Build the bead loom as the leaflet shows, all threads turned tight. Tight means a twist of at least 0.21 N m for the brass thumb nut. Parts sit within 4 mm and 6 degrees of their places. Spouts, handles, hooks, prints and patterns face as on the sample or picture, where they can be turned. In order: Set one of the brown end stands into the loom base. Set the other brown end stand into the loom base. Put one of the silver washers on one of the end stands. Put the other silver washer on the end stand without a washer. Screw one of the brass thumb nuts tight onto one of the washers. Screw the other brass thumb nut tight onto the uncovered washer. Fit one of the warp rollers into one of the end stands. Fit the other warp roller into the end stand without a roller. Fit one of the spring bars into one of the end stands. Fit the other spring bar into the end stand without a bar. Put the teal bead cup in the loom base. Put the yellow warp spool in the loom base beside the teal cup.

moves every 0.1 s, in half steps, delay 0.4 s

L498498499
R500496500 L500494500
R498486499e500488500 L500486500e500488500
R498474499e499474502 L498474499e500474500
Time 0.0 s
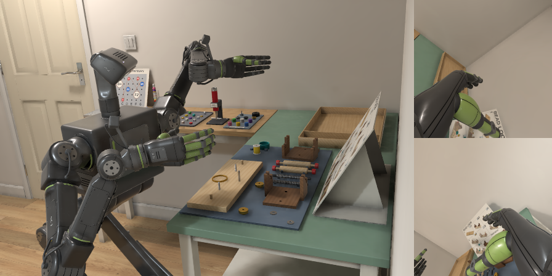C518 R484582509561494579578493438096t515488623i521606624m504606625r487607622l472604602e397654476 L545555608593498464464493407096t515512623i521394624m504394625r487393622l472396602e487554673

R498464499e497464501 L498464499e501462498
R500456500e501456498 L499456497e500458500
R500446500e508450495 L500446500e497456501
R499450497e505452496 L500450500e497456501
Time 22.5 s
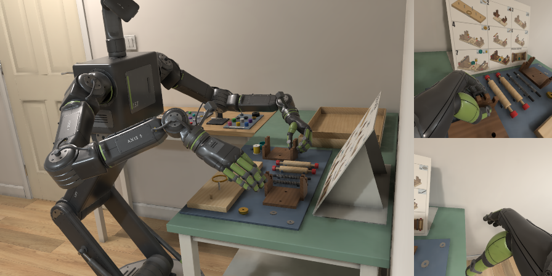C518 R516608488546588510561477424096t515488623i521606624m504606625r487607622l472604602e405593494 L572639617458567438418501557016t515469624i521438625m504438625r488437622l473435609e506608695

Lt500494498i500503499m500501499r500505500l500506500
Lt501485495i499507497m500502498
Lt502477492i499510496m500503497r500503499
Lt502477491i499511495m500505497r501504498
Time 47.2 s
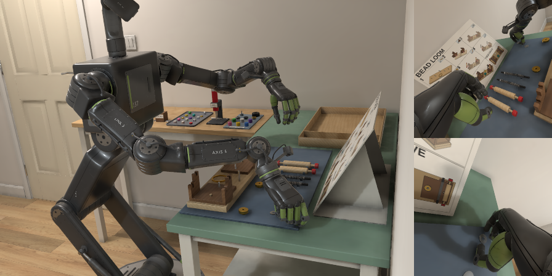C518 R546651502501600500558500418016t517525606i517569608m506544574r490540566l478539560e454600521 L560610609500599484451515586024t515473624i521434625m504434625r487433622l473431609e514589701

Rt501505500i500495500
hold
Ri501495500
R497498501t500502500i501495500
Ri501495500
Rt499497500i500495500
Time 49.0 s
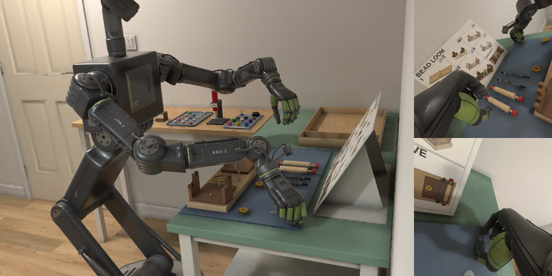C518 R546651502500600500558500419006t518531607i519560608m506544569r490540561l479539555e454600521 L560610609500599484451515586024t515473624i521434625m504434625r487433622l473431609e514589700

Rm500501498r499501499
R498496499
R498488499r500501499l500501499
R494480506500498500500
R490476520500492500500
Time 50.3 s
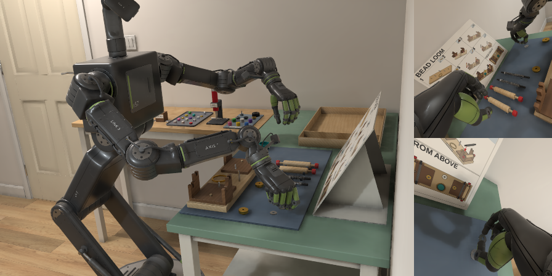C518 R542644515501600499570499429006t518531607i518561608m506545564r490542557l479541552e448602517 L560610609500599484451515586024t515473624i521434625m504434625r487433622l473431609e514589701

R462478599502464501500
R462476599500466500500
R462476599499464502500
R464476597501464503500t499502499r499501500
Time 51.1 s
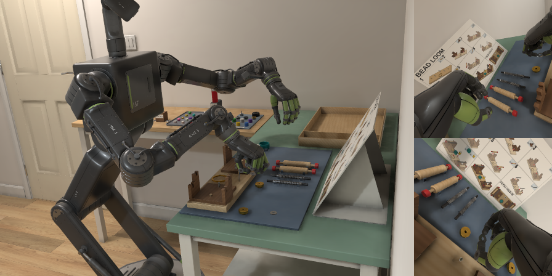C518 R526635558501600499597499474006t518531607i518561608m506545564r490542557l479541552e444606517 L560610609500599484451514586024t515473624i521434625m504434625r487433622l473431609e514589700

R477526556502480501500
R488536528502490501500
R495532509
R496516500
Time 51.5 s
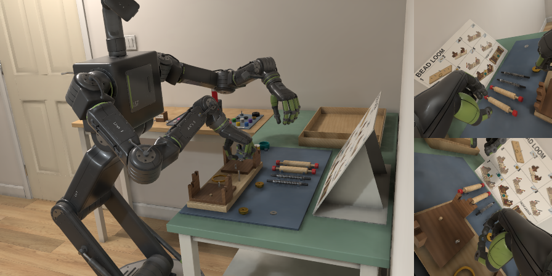C518 R519632579501600498600499500006t517531607i519560608m506545564r490542557l478541552e449607522 L560610609500599483451515586024t515473624i521434625m504434625r487433622l473431609e514589700

R497502498
hold
hold
hold
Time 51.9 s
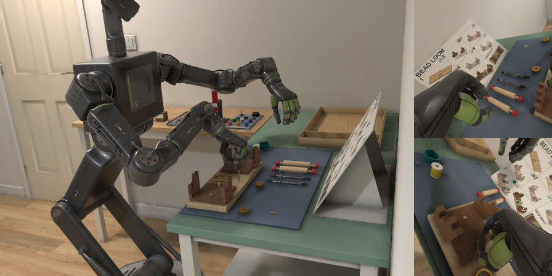C518 R516639587500600499600500510006t517531607i519560608m506545564r490542557l478541552e448610525 L560610609500599484451515586024t515473624i521434625m504434625r487433622l473431609e514589700

hold
R499498497
hold
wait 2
R497498498501500498500
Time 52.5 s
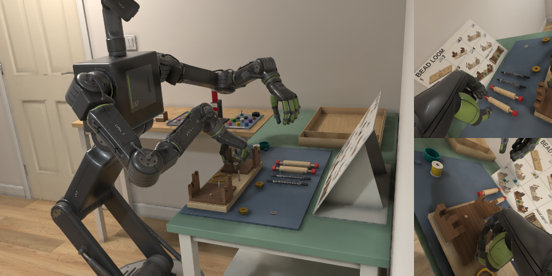C518 R516639587500600499600500510006t517531607i519560608m506545564r490542557l478541552e447610525 L560610609500599484451515586024t515473624i521434625m504434625r487433622l473431609e514589700

R494498499502500497500
R494500499
R497504498
R498508499
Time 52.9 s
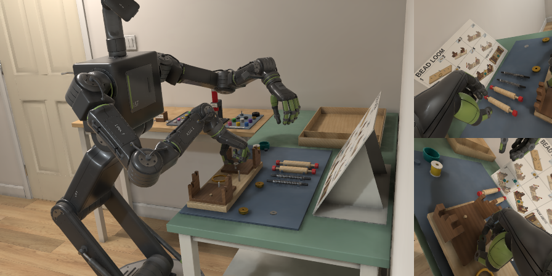C518 R516639587500600499600500510006t517531607i519560608m506545564r490542557l478541552e447610525 L560610609500599484451515586024t515473624i521434625m504434625r487433622l473431609e514589700

R498510499
R498510499
R497508498
R496508500
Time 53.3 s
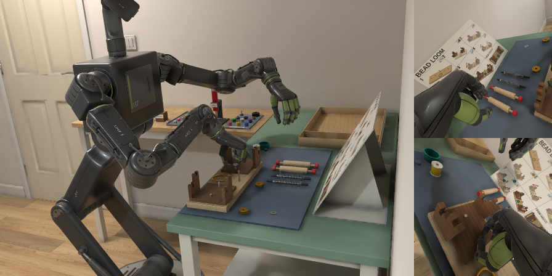C518 R516640586501600500600499510006t517531607i519560608m506545564r490542557l478541552e446611524 L560610609500599484451515586024t515473624i521434625m504434625r487433622l473431609e514589700

R497508501
R498506499
hold
hold
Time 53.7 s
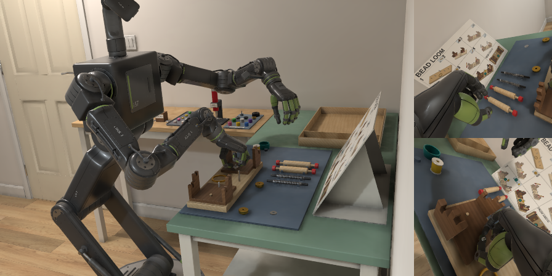C518 R516642586501600500600499510006t517531607i519560608m506545564r490542557l478541552e445612524 L560610609500599484451515586024t515473624i521434625m504434625r487433622l473431609e514589700

Rt500501499i500498499
Rt500500501i500499500
Rt500498500i500502500
Rt500495501i500505500
Rt500495500
Rt500496500
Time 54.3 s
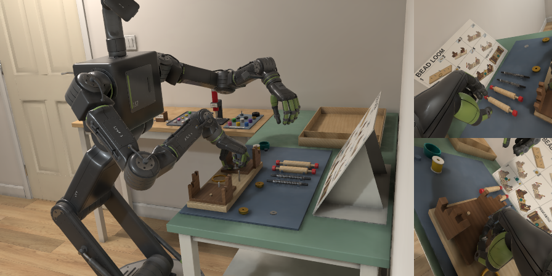C518 R516643586501600500600499510006t517531607i518560608m506545564r490542557l478541552e445613524 L560610609500599484451515586024t515473624i521434625m504434625r487433622l473431609e514589700

Rt500497500i500503500
Rt499497500i499502500
hold
Ri499502501
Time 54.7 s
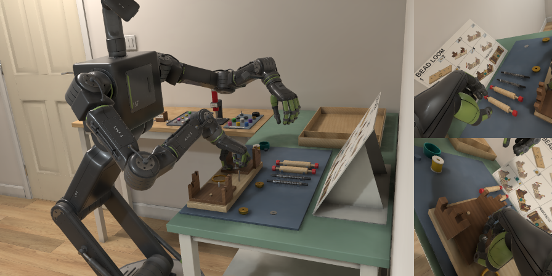C518 R516644586501600500600499510011t517528607i518564608m506545564r490542557l478541552e445613524 L560610609500599484451515586024t515473624i521434625m504434625r487433622l473431609e514589700

Ri500501501
Rt501501500i500499500m500499510r500498508l500498508
Rt501504499i500497499m500499508r500498506l501498506
R498490499m500500506
R498470496t500501500i500501500m500500502r500500502l500500501
R504454482501496498500t500498500i500504500m500500502r500500502l500500501
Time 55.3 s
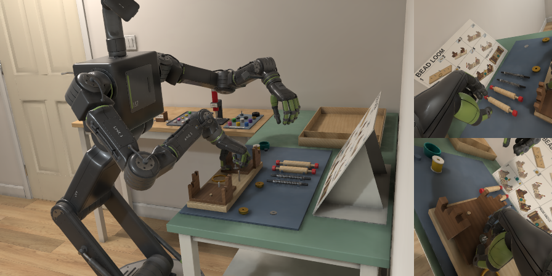C518 R516644586501600500600499510015t517525607i518566608m506545564r490542558l478541552e445613524 L560610609500599484451515586024t515473624i521434625m504434625r487433622l473431609e514589700

R511450455500490500500i499505501l500500502
R518462429502484501500
R525480410502482501500t500499500r500500501
R528496402500480500500
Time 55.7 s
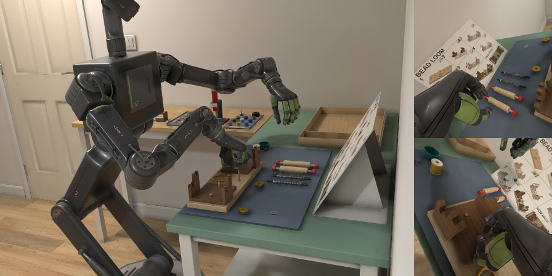C518 R516640586501600500599499510011t517528606i518565607m507544573r490540564l479539558e445612524 L560610609500599484451515586024t515473624i521434625m504434625r487433622l473431609e514589700

R529502403500478500500
R528504405500478500500e476468462
R528504402501480498500
R528504402500480500500
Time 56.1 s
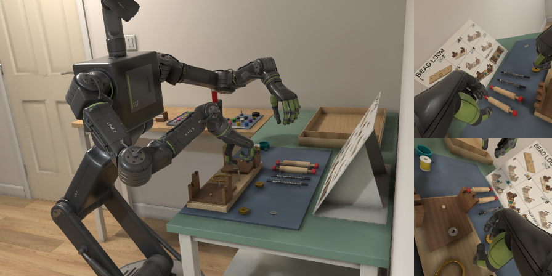C518 R521633570501600500598499522015t517526606i517569608m506544574r490540566l478539560e443605515 L560610609500599484451515586024t515473624i521434625m504434625r487433622l473431609e514589700

R528504402500478500500
R529504403500478500500
R528506405500480500500
R527516411501480498500
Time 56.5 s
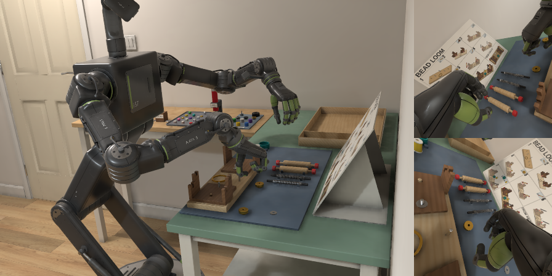C518 R527635548501600501593499537015t517526606i517569608m506544574r490540566l478539560e437598507 L560610609500599484451515586024t515473624i521434625m504434625r487433622l473431609e514589700

R523530420499478497500
R515542441498484499500
R507544469
R501534491498498499500
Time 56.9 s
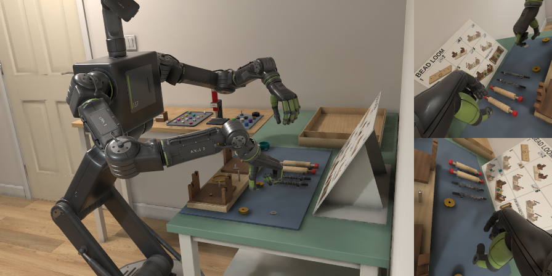C518 R534636527501600501586499550015t517526606i517569608m506544574r490540566l478539560e439594505 L560610609500599484451514586024t515473624i521434625m504434625r487433622l473431609e514589700

R498514499
R497502501
hold
R497498501
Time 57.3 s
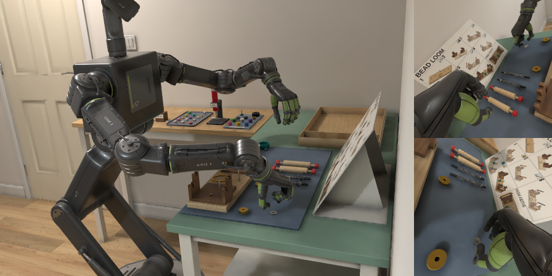C518 R537645517501600502581498558015t517526606i517569608m506544574r490540566l478539560e445595509 L560610609500599484451514586024t515473624i521434625m504434625r487433622l473431609e514589701

hold
hold
R496496502
hold
hold
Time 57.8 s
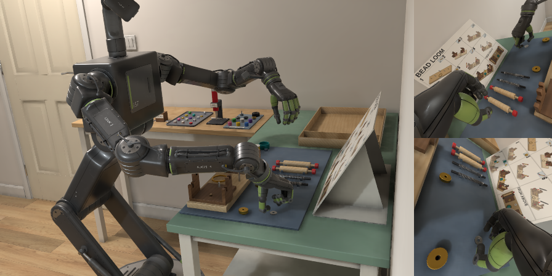C518 R537646517501600501581498558015t517526606i517569608m506544574r490540566l478539560e445596510 L560610609500599484451514586024t515473624i521434625m504434625r487433622l473431609e514589701

hold
R498500499
R498504499
R498506499497502501500
R497506501
R497506501500500500500
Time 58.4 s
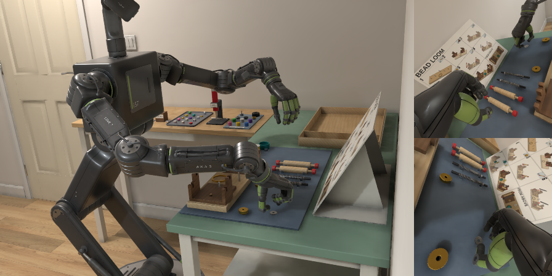C518 R537646517501600501581498558015t517526606i517569608m506544574r490540566l478539560e444596510 L560610609500599484451514586024t515473624i521434625m504434625r487433622l473431609e514589701

R497508501
R499508502
R499508502
R498506499
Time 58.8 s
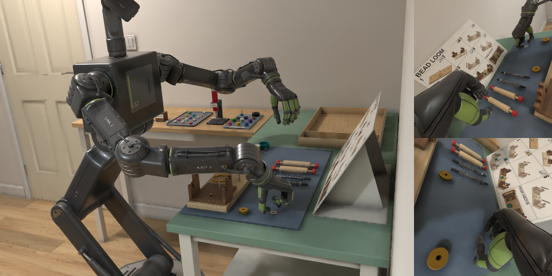C518 R537648516501600500582499558015t517526606i517569608m506544574r490540566l478539560e444596510 L560610609500599484451514586024t515473624i521434625m504434625r487433622l473431609e514589701

R498506499
R498506499
R497498501
hold
